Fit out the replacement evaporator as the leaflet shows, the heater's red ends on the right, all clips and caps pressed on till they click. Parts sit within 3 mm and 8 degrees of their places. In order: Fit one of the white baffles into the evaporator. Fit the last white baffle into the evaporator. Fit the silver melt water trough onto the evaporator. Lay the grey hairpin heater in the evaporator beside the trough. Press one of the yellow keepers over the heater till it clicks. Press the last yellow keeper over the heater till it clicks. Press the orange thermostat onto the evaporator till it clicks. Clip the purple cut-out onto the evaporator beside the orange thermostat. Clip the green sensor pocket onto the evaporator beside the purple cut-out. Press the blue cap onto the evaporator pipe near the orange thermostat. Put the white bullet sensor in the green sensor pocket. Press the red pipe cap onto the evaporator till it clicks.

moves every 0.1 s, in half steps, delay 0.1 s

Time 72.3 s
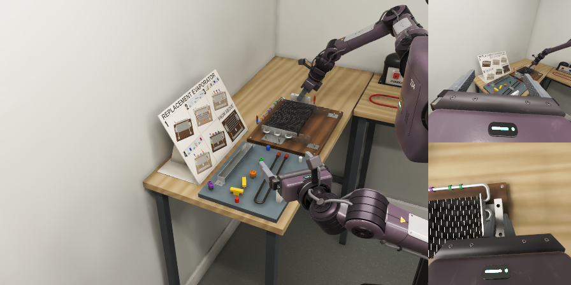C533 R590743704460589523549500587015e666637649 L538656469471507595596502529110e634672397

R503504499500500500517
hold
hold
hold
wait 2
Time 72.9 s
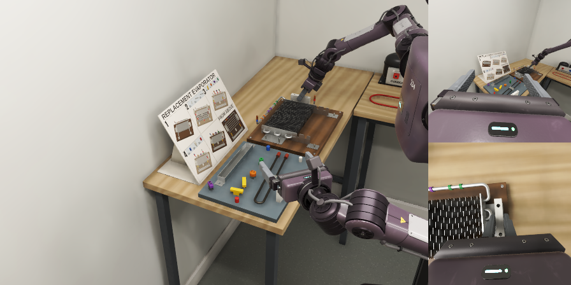C533 R590743704460589522549500587025e666637649 L538656469471507595596502529110e634672397

R503496499
hold
R503484497
R501466498
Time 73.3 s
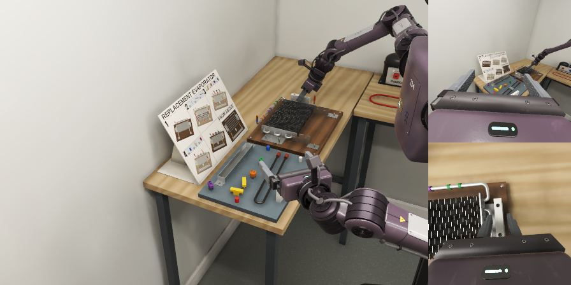C533 R590744704460589522549500587032e666637649 L538656470471507595596502529110e634672397

R498452487500496500500
R493450464500490500500
R486458439500484500500
R478470413500478500500e525492493
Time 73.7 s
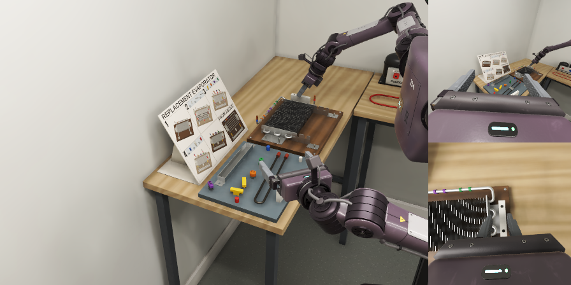C533 R589735701459589521546500589032e670634648 L538656470471507595596502529110e634672397

R474482397498472499500e521496494
R473488395498470499500e514498496
R475490395499472497500
R476492393501472498500
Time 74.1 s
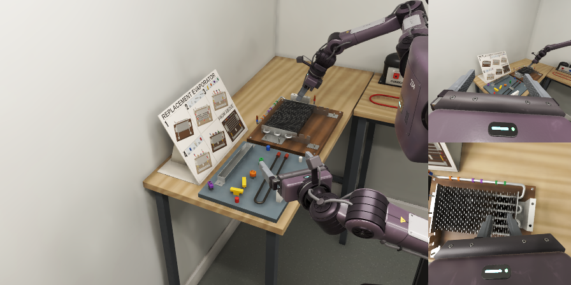C533 R584730680456589513528500596032e675632647 L538656469471507595596502529110e634672397

R476494393500472500500
R476494393498472499500
R474496393498470499500
R474498393498470499500
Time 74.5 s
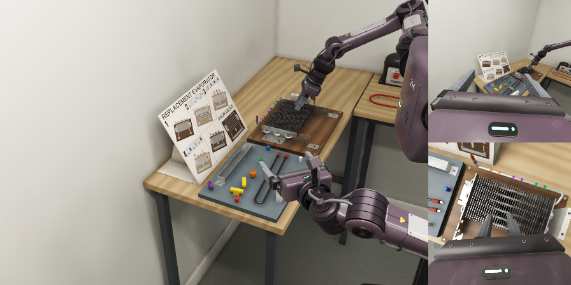C533 R578729657456590503507500600032e675632647 L538656469471507595596502529110e634672397

R475498395501472498500
R476498393501472498500
R476498393500472500500
R477498396498472499500
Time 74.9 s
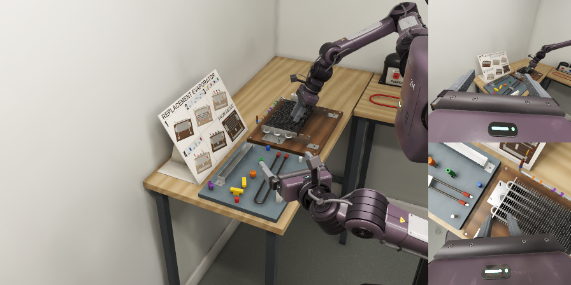C533 R572729633457590494485500599032e669634648 L538656469471507595596502529110e634672397

R477498396498472499500
R478502394501470498500
R478502394501470498500
R477502396500472500500e427526499
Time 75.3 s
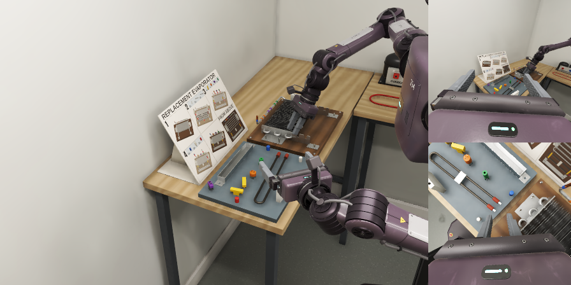C533 R566729610460590484464500593032e658640650 L538656469471507595596502529110e634672397

R477502396500472500500
R477502396500472500500
R477504396501472498500
R476504398501472498500
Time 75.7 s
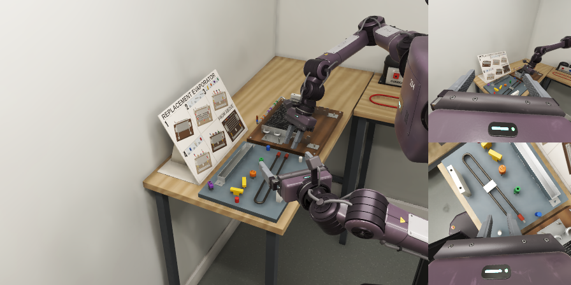C533 R561730587465591476444500583032e641646649 L538656469471507595596502529110e635672397

R478506398500472500500
R478508398500472500500
R481508403500474500500
R483510415500476500500e426514455
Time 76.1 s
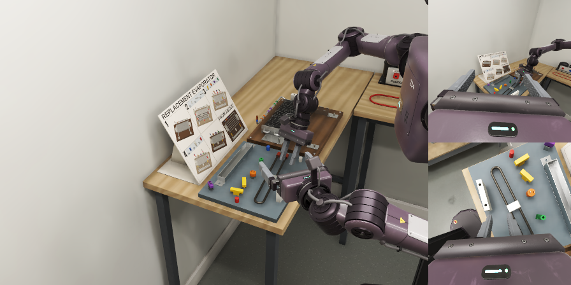C533 R555732564472591470428500569032e622653641 L538656469471507595596502529110e635672397

R488510433500480500500
R491508449500486500500
R496506467500492500500
R500502487
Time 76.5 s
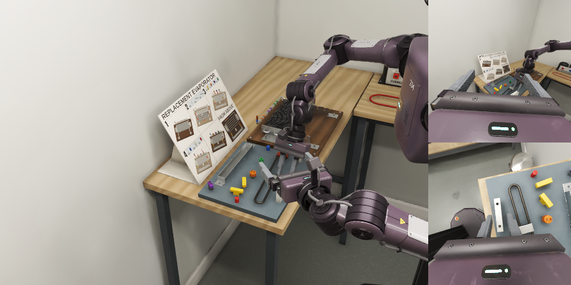C533 R552734548477591466418501557032e609656632 L538656469471507595596501529110e635672397

hold
hold
hold
hold
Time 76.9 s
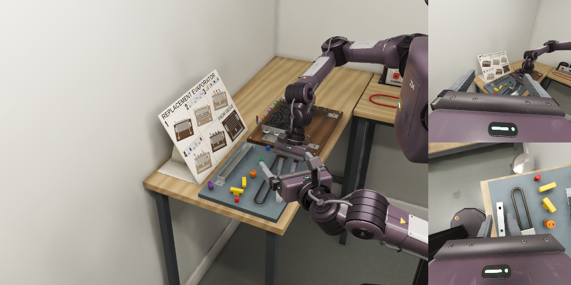C533 R552734546478591466417500556032e607656631 L538656469471507595596502529110e635672397

R501500503
hold
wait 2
R503512505
R502526507500498500500
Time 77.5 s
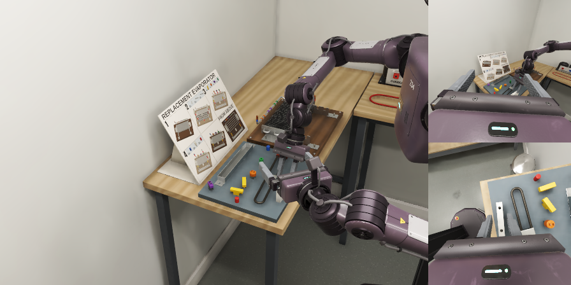C533 R552735546478591466417501556032e607656631 L538656469471507595596502529110e635672397

R503534505
R503534503
R504528501499500502500
R502520501
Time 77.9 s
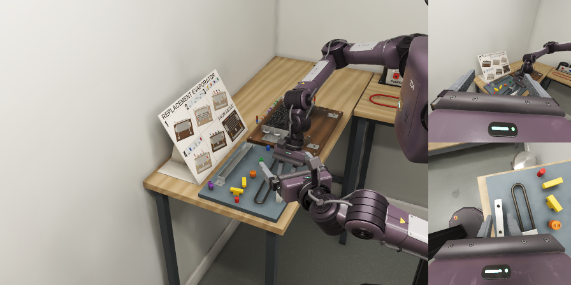C533 R552742547478591466417501556032e608659630 L538656469471507595596502529110e635672397

R502510501
hold
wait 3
R503500503500500500496
hold
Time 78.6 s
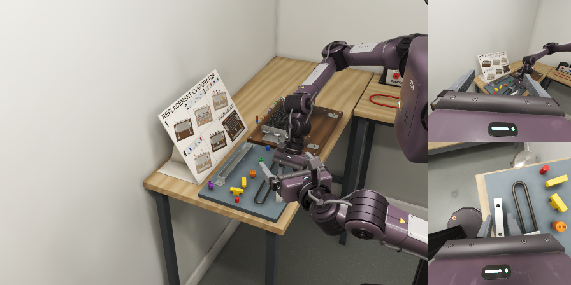C533 R552744547477591466417500556032e608660630 L538656469471507595596502529110e635672397

hold
R502498501
hold
R502498501500500500496
hold
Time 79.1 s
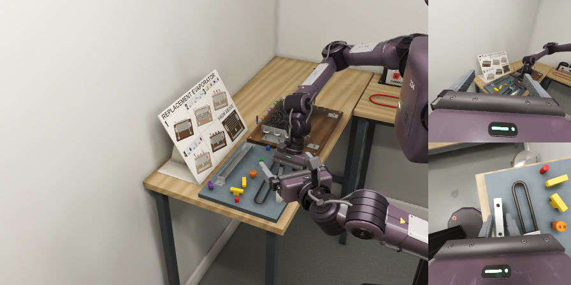C533 R552744547477591466417500556028e608660630 L538656469471507595596502529110e635672397

R501498503500500500496
hold
R504500501500500500496
R504500501
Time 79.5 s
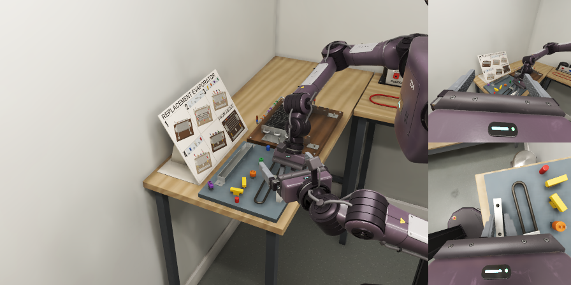C533 R551744547478591466417500556020e608660630 L538656469471507595596502529110e635672397

R504500501500500500496
hold
hold
R503490505499502502500
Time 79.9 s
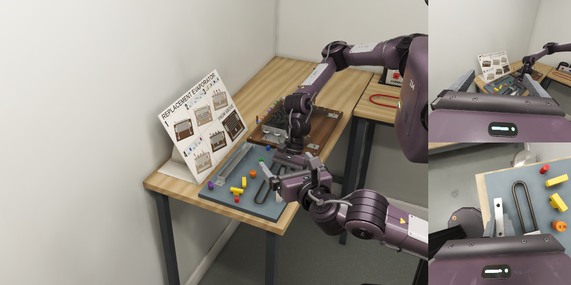C533 R552744547478591466417500556015e608660630 L538656469471507595596502529110e635672397

R501476509499504502506
R500466521500510500500
R500466538500518500500
R500468552500526500500
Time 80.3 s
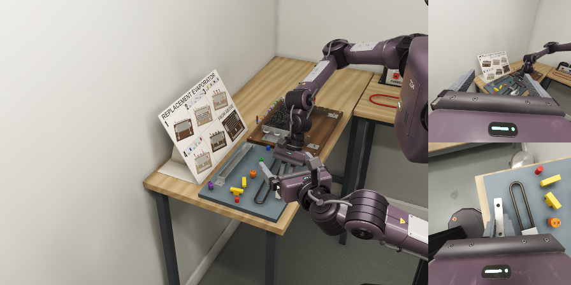C533 R551740549476591467419500559015e610659632 L538656469471507595596502529110e635672397

R501472563500530500500
R499478569500534500500
R500484571500536500500
R500486571500536500500
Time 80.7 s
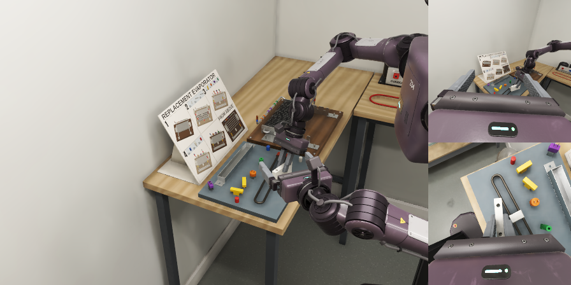C533 R551734562469591473434500575015e617655638 L538656469471507595596502529110e635672397

R500488571500534500500
R500490571500534500500
R500492571500536500500
R500494571500536500500
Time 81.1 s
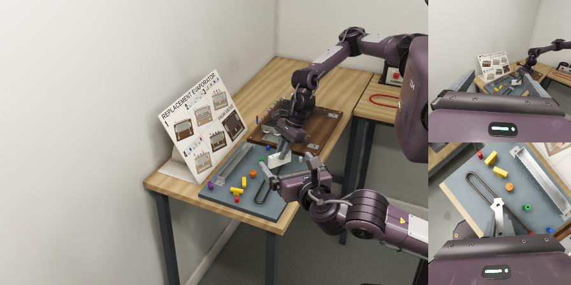C533 R550732578463591482457500590015e626652643 L538656469471507595596502529110e635672397

R500496571500536500500
R500498571500536500500
R502500572502536501500
R502500572502534501500
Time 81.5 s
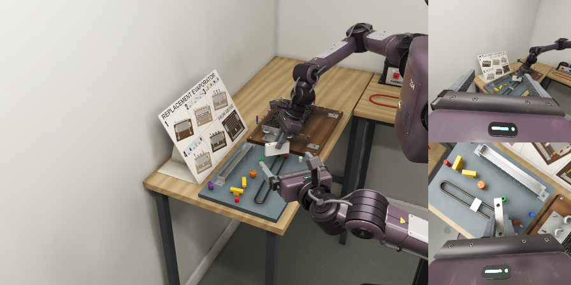C533 R550731593460591493483501599015e633650646 L538656469471507595596502529110e635672397

R502500572500534500500
R502502570500536500500e510488503
R502504570500536500500
R501504570500536500500
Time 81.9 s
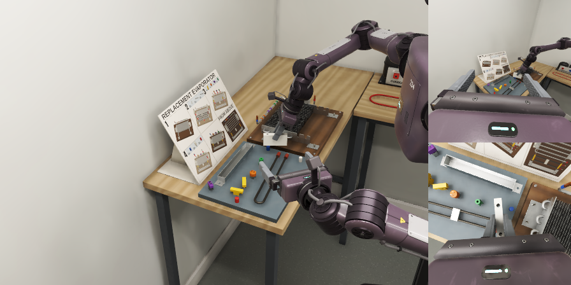C533 R550732609460591504510500600015e637648648 L538656469471507595596502529110e635672397

R503508568500534500500
R504510564502532501500
R503510556502528501500
R502508545500522500500
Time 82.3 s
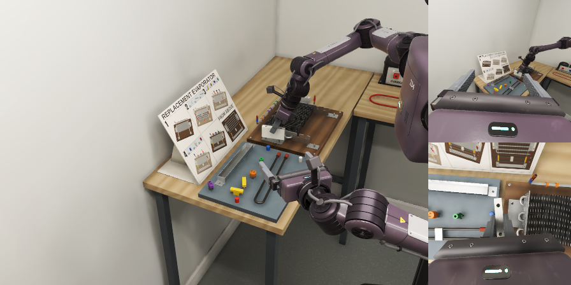C533 R550733622462591513533500594015e640647648 L538656469471507595596502529110e635672397

R503510535500516500500
R503508522500510500500
hold
R502498501500502500500
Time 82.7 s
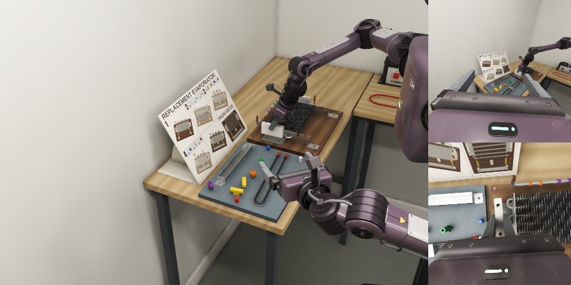C533 R550736632464591519547500588015e640648648 L538656469471507595596502529110e635672397

hold
hold
R503508497
R503520497
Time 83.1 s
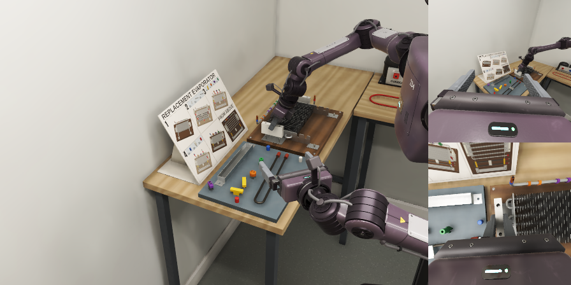C533 R550736632465592519548500588015e640648648 L538656469471507595596502529110e635672397

R503526497499502502500
R503526499
R503522499
R503516499
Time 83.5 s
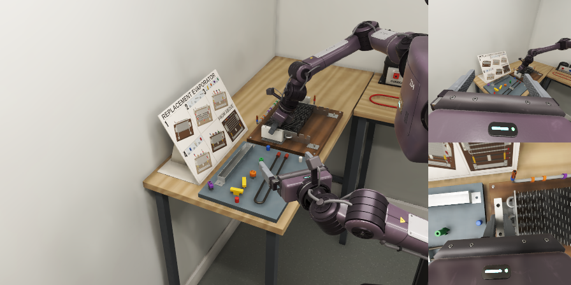C533 R550741632464591520549500587015e639649648 L538656469471507595596502529110e635672397

hold
hold
hold
R502502501500500500533
hold
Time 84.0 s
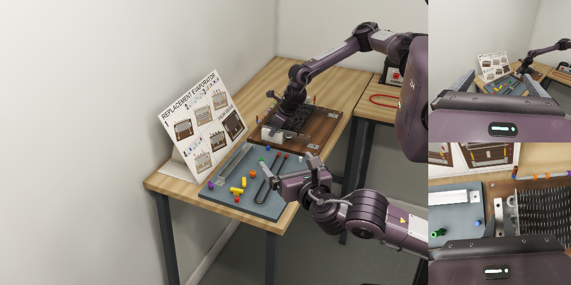C533 R550743631464591520549500587015e638650647 L538656469471507595596502529110e635672397

hold
hold
hold
hold
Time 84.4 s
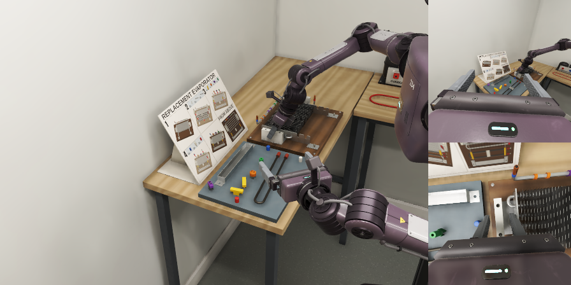C533 R550744631464591520549500587048e638650647 L538656469471507595596502529110e635672397

R503486499
R503468499
R497458495500494500500
R486460485500484500500
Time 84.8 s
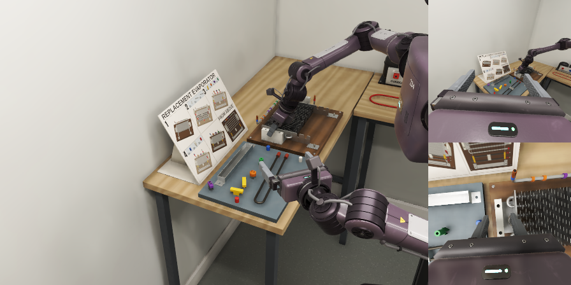C533 R550739631464591519549500587048e639649648 L538656469471507595596502529110e635672397

R476470477500476500500
R471480472500468500500
R468486469500466500500
R469488467500466500500
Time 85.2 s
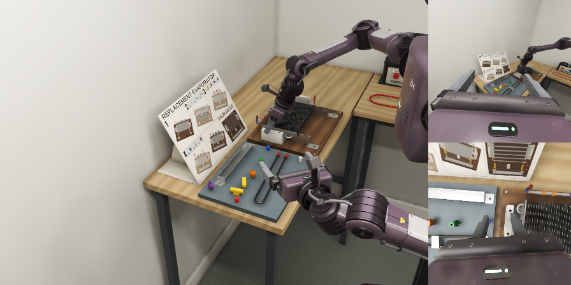C533 R544734626461591512530500595048e638648648 L538656469471507595596502529110e635672397

R469490467500466500500
R470494469499464502500
R471496467499464502500
R471496467500466500500e466500489
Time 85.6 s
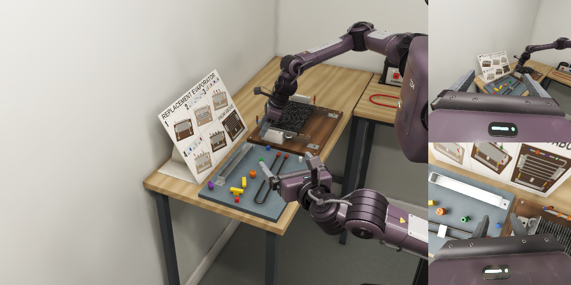C533 R537732619459591501503500600048e633649646 L538656469471507595596502529110e635672397

R469498467500466500500e464498488
R470498469499466502500
R473500468499466502500
R473500468500466500500
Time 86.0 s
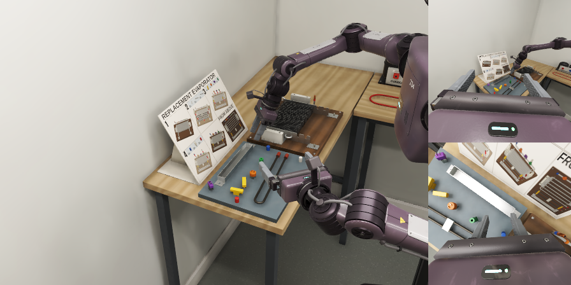C533 R530732612460591490477500597048e627649644 L538656469471507595596501529110e635672397

R471500467500466500500
R470502469500466500500
R472504470500464500500
R473504468501464503500
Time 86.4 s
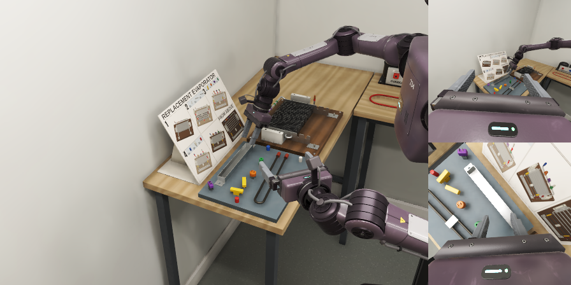C533 R523733605464591480453500588048e618650640 L538656469471507595596502529110e635672397

R473504468501466503500
R473506468500466500500
R474508470500466500500
R474510470500466500500
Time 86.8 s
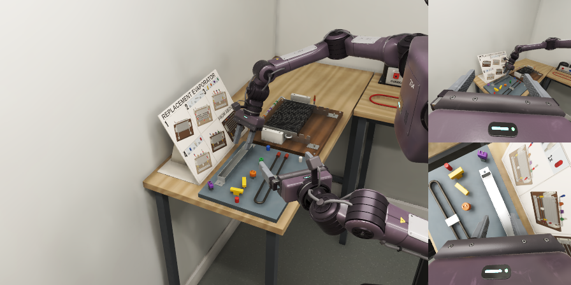C533 R516734597470591472431500572048e609651634 L538656469471507595596502529110e635672397

R475510473500468500500
R478510476500472500500
R483512480500478500500
R488512484500482500500
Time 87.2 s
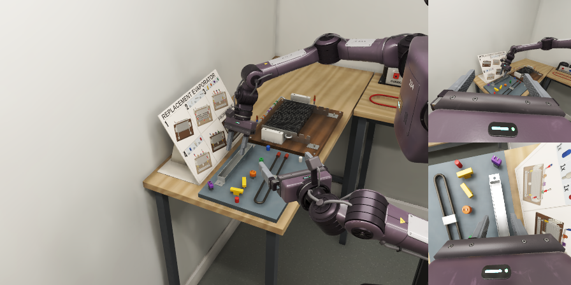C533 R511737592478591466416500554048e599651625 L538656469471507595596501529110e635672397

R494508492499488502500
R499502497
R504500501500500500500
hold
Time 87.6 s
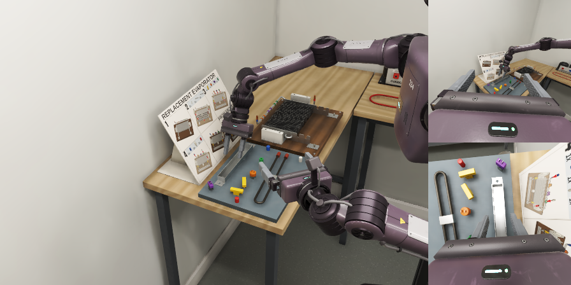C533 R509739590480591464412500548048e595651620 L538656469471507595596502529110e635672397

hold
hold
hold
R504498499
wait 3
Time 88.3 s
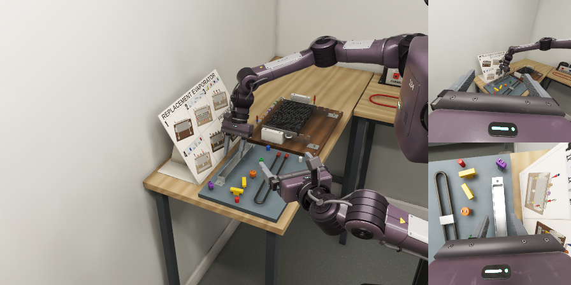C533 R509739589480591464412500548048e595651619 L538656469471507595596502529110e635672397

R505514504
R505530504
R506538502
R504538501
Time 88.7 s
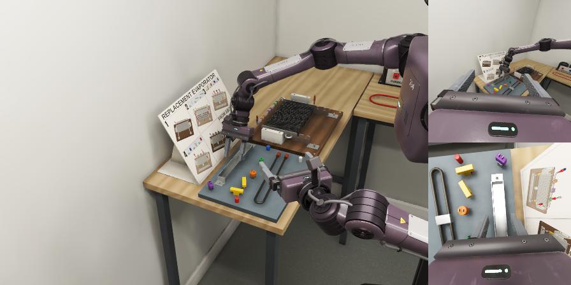C533 R509743590480591464412500548048e594652619 L538656469471507595596502529110e635672397

R504532501
R506524502
R504512501
hold
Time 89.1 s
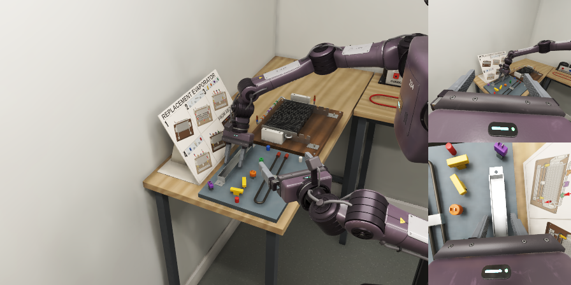C533 R509750590480591464412500548048e593656616 L538656469471507595596502529110e635672397

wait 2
R504498501500502500497
hold
R504498501500500500500
R504498501500500500497
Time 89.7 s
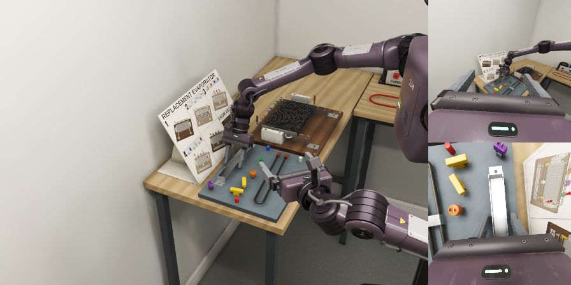C533 R509750590480591464413500549048e593656616 L538656469471507595596502529110e635672397

hold
R504498499500500500497
hold
R504498501500500500497
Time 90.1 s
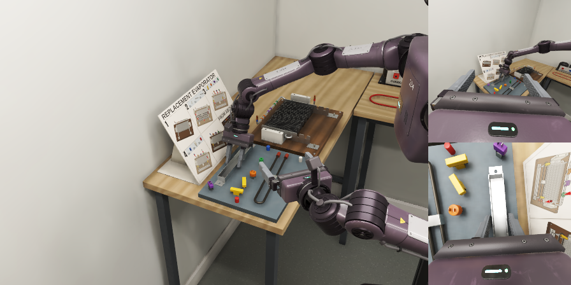C533 R509750590480591464413500549039e593656615 L538656469471507595596502529110e635672397

hold
R504498501500500500497
hold
R504498501500500500497
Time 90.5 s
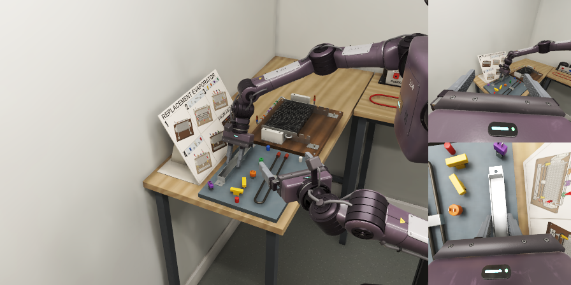C533 R509750590480591464413500549033e593656615 L538656469471507595596502529110e635672397

hold
R504498501499500502497
hold
hold
R504490499
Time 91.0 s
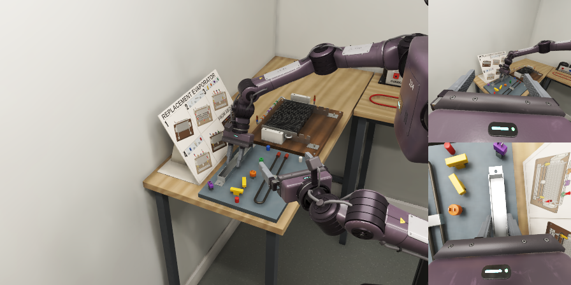C533 R509750590480591464413500549032e594656616 L538656469471507595596502529110e635672397

R504474499
R511456506
R525444512
R545440523
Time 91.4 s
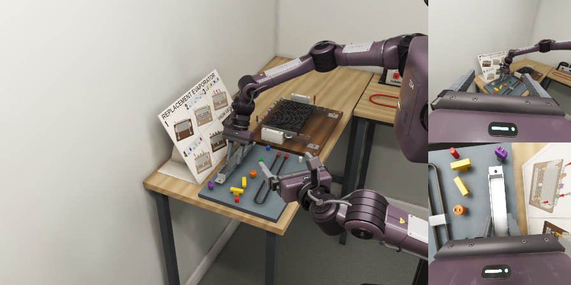C533 R510745590480591464413499549032e595654619 L538656469471507595596501529110e635672397

R564442536
R577448542
R584456544
R588464545
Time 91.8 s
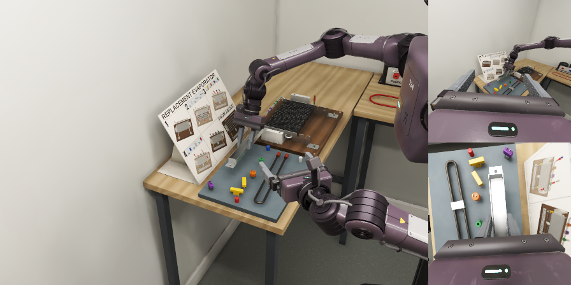C533 R522733597479591464413499549032e608648634 L538656469471507595596502529110e635672397

R590470546
R592476547
R591480549
R591486549
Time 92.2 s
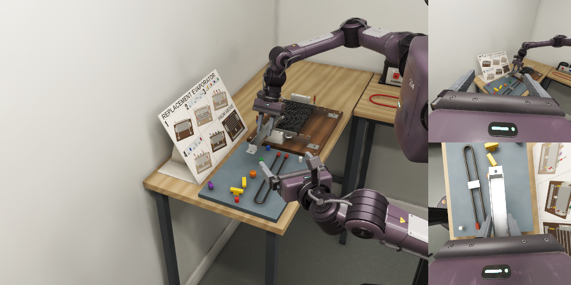C533 R542726607479591464413499549032e628644645 L538656469471507595596502529110e635672397

R592490547
R594494547
R593498549
R593502549
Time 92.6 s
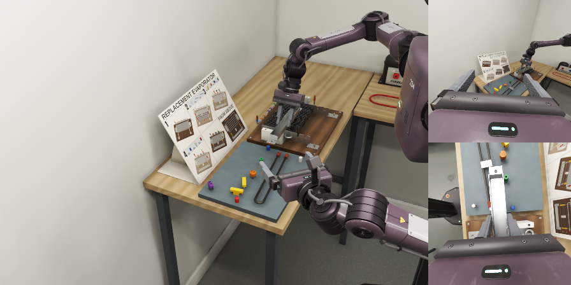C533 R562724618479591464413499549032e648641650 L538656469471507595596502529110e635672397

R592506547
R592512547
R592518547
R588528545e559492487
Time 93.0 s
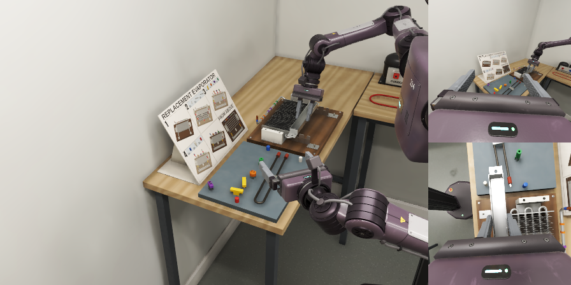C533 R582726629479591464413499549032e667636649 L538656469471507595596502529110e635672397

R583538544e543494484
R570544537501500498500
R558550527
R538548519
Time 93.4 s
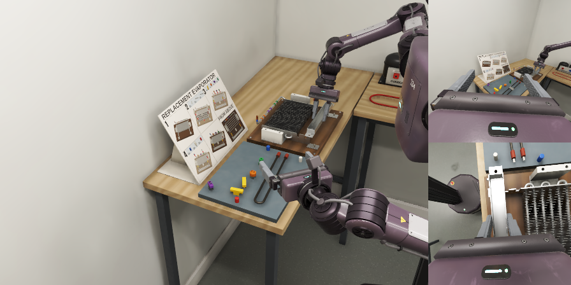C533 R600734638480591464413500549032e677634646 L538656469471507595596502529110e634672397

R524540512
R511526506
R506512500
hold
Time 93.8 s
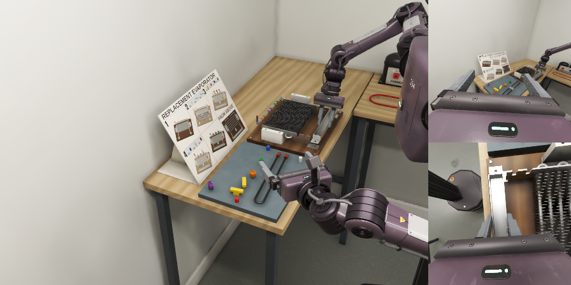C533 R605743642480591464413500549032e676634647 L538656469471507595596502529110e634672397

hold
hold
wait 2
R499498497
hold
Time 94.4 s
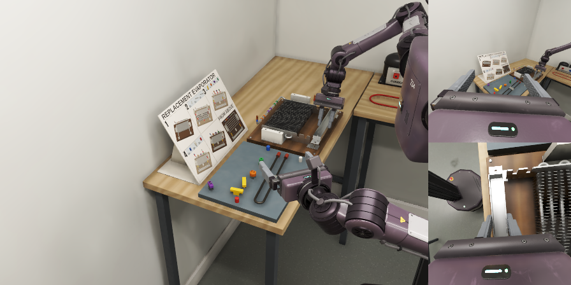C533 R605744642480591464413500549032e676634647 L538656469471507595596502529110e634672397

hold
hold
R503506499499500502500
R500514500
